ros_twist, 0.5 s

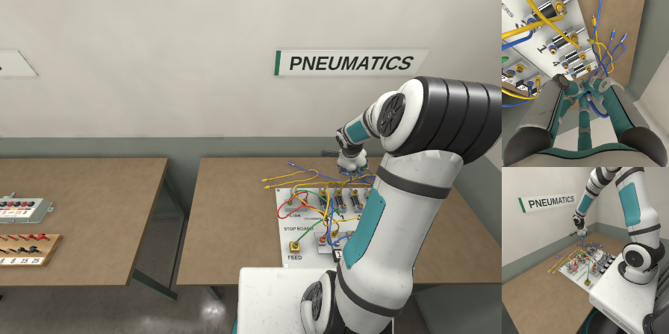R 563 -232 261, 16 -41 -90, 19 -88 43, 7, tips 0 -7 140, 9 -2 145, 10 8 145, -10 10 144, -10 -2 145. Base. Camera 19 186 933, 64 0 -77, 0 -100 0

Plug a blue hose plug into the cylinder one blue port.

twist: {linear: {x: -0.099, y: -0.031, z: -0.155}, angular: {x: -0.32, y: 0.03, z: 0.19}}
gripper: {position: 0.036}
thumb: {thumb_x: 0.000, thumb_y: -0.001, thumb_z: 0.004}
index: {index_x: 0.000, index_y: 0.000, index_z: 0.000}
middle: {middle_x: 0.000, middle_y: 0.000, middle_z: 0.000}
ring: {ring_x: 0.001, ring_y: 0.002, ring_z: 0.002}
little: {little_x: 0.000, little_y: 0.000, little_z: 0.000}
cmd_vel: {linear: {x: 0.000, y: 0.000}, angular: {z: 0.000}}
